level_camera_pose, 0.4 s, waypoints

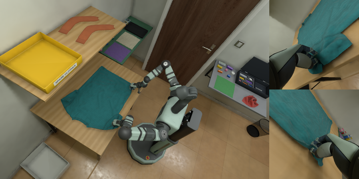R 256 1415 889, 0 100 -1, -88 0 48, 0, tips 13 39 102, 20 47 104, 4 47 104, -10 44 102. L 105 1415 485, -4 100 1, 96 4 -29, 0, tips 13 -40 101, 23 -47 104, 3 -48 104, -10 -45 102. Base. Camera 1429, 17 83 53, 98 -20 0
R564854472500600499412500548000t500500500i500500500m500500500r500500500 L526854371496600501596504471000t500500500i500500500m500500500r500500500 B500500500

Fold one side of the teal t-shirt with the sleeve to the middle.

Rt504524485i496483492m500492496r500501500 L526854371497600501596504471000t504477487i493517493m501509497r500501500
